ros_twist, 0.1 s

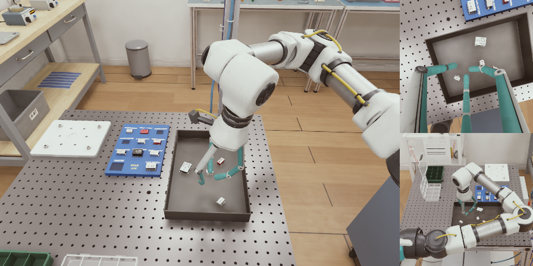R 436 -312 970, 19 -7 -98, -69 -72 -8, 27, tips 0 -33 200, 12 7 199, -12 7 199. Base. Camera 452 94 1482, 3 -74 -67, -100 -4 1

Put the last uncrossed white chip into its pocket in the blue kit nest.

twist: {linear: {x: -0.076, y: 0.054, z: -0.020}, angular: {x: 0.12, y: 0.31, z: 0.28}}
gripper: {position: 0.027}
thumb: {thumb_x: 0.000, thumb_y: 0.000, thumb_z: 0.000}
index: {index_x: 0.000, index_y: 0.000, index_z: 0.000}
middle: {middle_x: 0.000, middle_y: 0.000, middle_z: 0.000}
cmd_vel: {linear: {x: 0.000, y: 0.000}, angular: {z: 0.00}}
